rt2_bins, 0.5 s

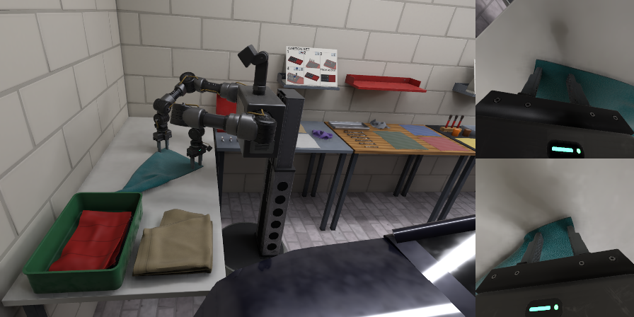R 568 -305 816, 0 0 -100, -71 -71 0, 48. L 355 -95 816, 0 -1 -100, 71 71 0, 48. Base. Camera 346 1347 1626, -14 -87 -46, -99 12 7

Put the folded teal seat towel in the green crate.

0 127 128 127 128 127 128 151 128 128 127 128 128 128 153 128 128 128
